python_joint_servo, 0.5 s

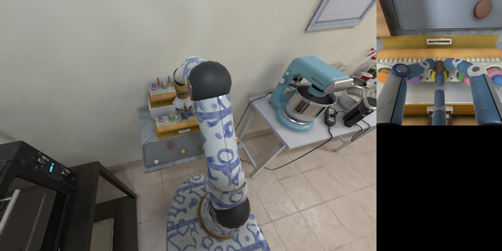R joints -7 30 -6 94 4 56 -60, 546 24 131, -1 0 -100, 50 86 -1, 18, tips 0 -17 147, 15 9 146, -15 9 146. Torso joints 524. Base. Head -14 51. Camera 14 132 723, 61 -16 -78, -25 -97 0
arm.servo_j([-0.130, 0.532, -0.109, 1.647, 0.063, 0.974, -1.044])
arm.gripper.move(0.018)
arm.move_thumb(0.000, -0.017, 0.147)
arm.move_index(0.015, 0.009, 0.146)
arm.move_middle(-0.015, 0.009, 0.146)
torso.move(0.524)
base.move(0.000, 0.000, 0.000)
head.move(-0.251, 0.892)

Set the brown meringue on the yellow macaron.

arm.servo_j([-0.131, 0.663, -0.129, 1.450, 0.089, 1.041, -1.060])
arm.gripper.move(0.004)
arm.move_thumb(0.000, -0.013, 0.145)
arm.move_index(0.009, 0.004, 0.143)
arm.move_middle(-0.010, 0.007, 0.144)
head.move(-0.248, 0.891)
